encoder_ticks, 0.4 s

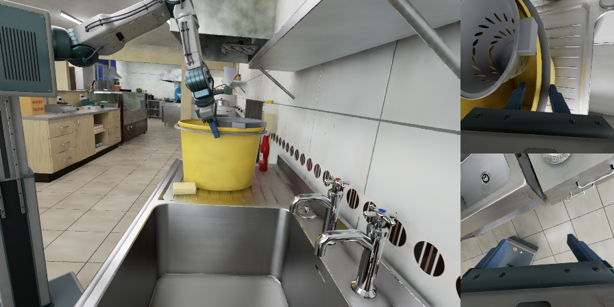R joints 45 7 72 22 -111 159, 725 -247 1082, 9 26 -96, 44 -88 -20, 110. L joints -43 136 108 84 -54 88, 496 567 1147, -2 51 -86, 64 -65 -40, 43. Torso joints 916. Camera 1144 -73 1283, -65 72 -24, 73 68 7
2556,2124,2869,2297,785,3856,110,1556,3596,3280,3004,1430,3052,43,916

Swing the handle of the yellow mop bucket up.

2556,2124,2869,2296,786,3855,110,1620,3594,3294,3030,1374,3012,39,916
